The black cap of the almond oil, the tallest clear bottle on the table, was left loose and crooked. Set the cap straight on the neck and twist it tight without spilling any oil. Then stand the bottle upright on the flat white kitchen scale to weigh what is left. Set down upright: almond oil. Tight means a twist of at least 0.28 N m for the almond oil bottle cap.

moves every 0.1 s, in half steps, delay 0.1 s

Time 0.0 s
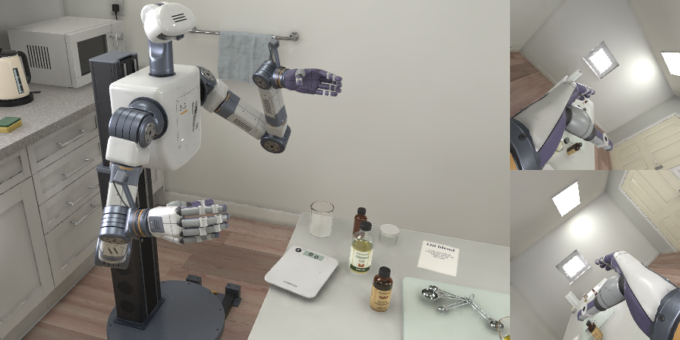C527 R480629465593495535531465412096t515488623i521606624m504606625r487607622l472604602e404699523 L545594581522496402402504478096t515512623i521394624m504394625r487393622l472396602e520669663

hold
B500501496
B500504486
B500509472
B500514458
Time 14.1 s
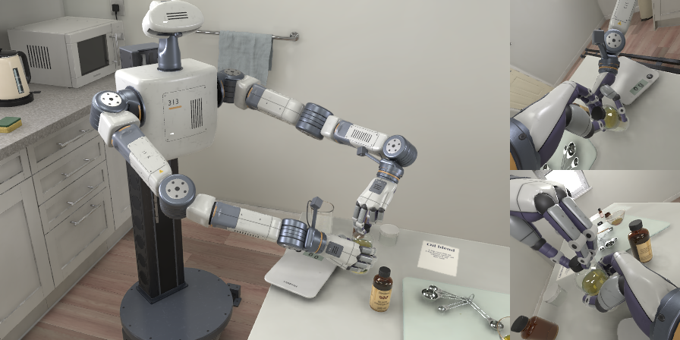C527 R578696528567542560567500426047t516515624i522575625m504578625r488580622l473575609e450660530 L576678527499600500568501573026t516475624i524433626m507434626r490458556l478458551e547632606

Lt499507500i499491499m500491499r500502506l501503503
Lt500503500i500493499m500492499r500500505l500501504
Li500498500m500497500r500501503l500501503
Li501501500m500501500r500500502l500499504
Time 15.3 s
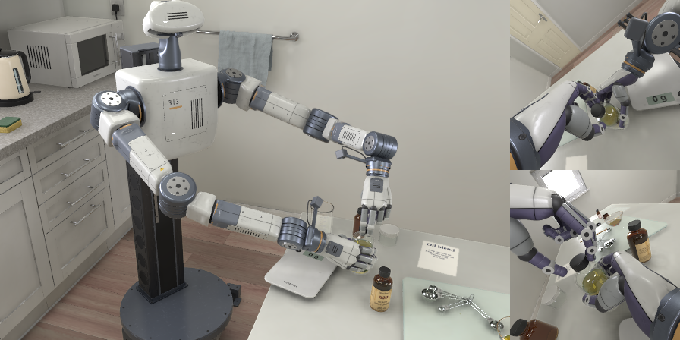C527 R578696528570543558564500423047t516515624i522575625m504578625r487580622l473574609e450656528 L577678528501600501502499600040t515481624i524426625m507426625r490459565l479461559e555644628

R501500504502504500500e515444483 L498500498500396500500
R500500500502504500500e522440488 L500498498500394500500
R498500498500506500500e519446493 L500498498500394500500e484512468
R497500496500506500500e513460496 L500500498500392500500
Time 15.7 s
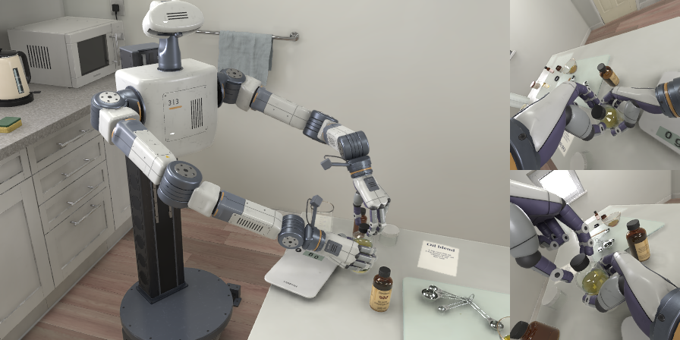C527 R578696528571542556562500421047t516515624i522575625m504578625r487580622l473574609e452648525 L577678528500600501443499583040t515481624i523426625m507426625r490459566l479461559e555646629

R498502498500506502500e512472500 L500502498500392500500
R500500498500506502500e511478502 L500500498500390500500e468488422
R500500500 L500500500502390500500
R500500500500506500500t502545483i498475493m500486496r501492499 L500500500502392500500
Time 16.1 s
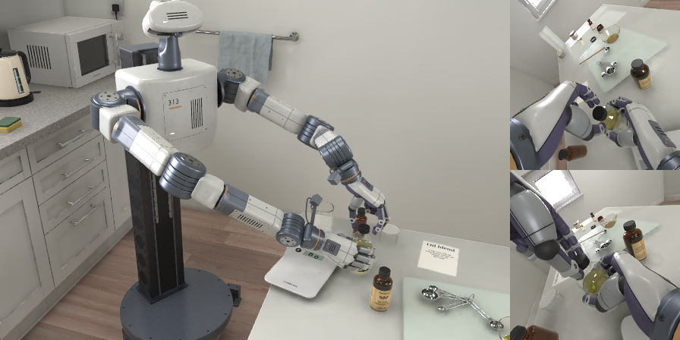C527 R578696528573542553558500419047t516515624i522575625m504578625r487580622l473574609e455641525 L577678527500600499403500524040t515481624i523426625m507426625r490459566l479461559e550647618

R500500500500506500500l501498500 L500500500502392502500e438470399
R500502500500506500500e502494502 L498500500502398502500
Rm500486497 L498500500502412500500
R498502498500502500500 L496500501502436500500
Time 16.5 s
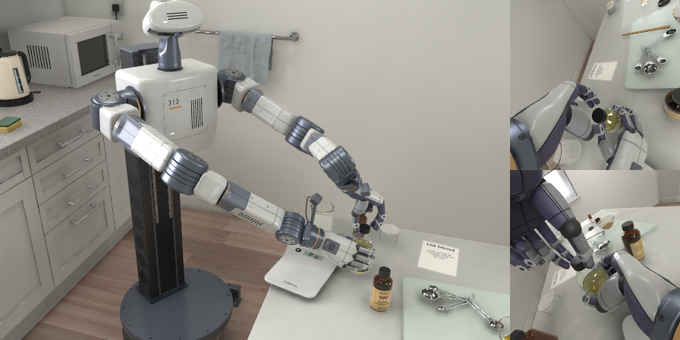C527 R578696528575542550555500417047t517515624i521575625m504578625r488580621l473574609e456639525 L577678527500600499414499449040t515481624i523426625m507426625r490459566l479461559e536639595

R498502498500502500500 L498500500502466500500
R500502500
hold
Rt501546484
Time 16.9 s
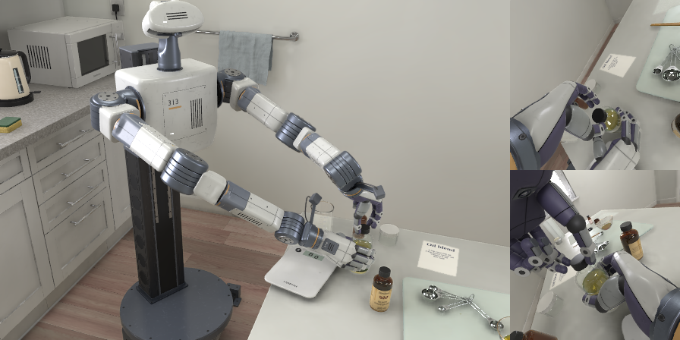C527 R578696528576542549555500416047t517515624i521575625m503578625r488580621l473574609e456639525 L577678528500600500423500436040t515481624i523426625m507426625r490459566l479461559e531636590

Lt500497500i500503500m500503500
L497500494t500495500i500504500m500504500
L494498489t500499500i500504500m500504500
Lt500501500i500504500m500504500
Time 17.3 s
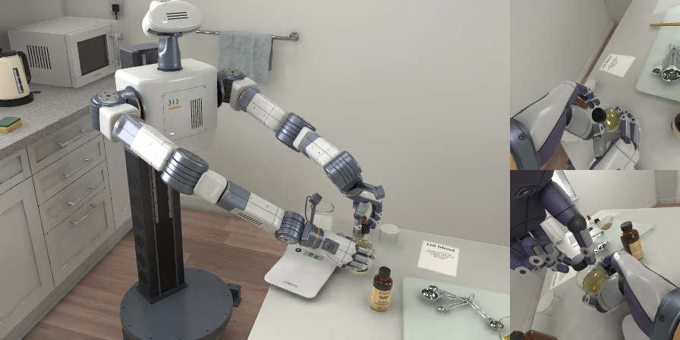C527 R578696528576542549555500416047t516515624i521575625m503578625r488580621l473574609e456638525 L576678527500600500423500437034t515478624i523429625m507429625r490459566l479461559e531636590

L499500494500502500500i500504500m500504500
L502502498500520500500t500502500i500504500m500504500
L502502500500544500500i500504500m500504500
Rt500546484m501486497 L502502502500572500500i500504500m500499500e568544578
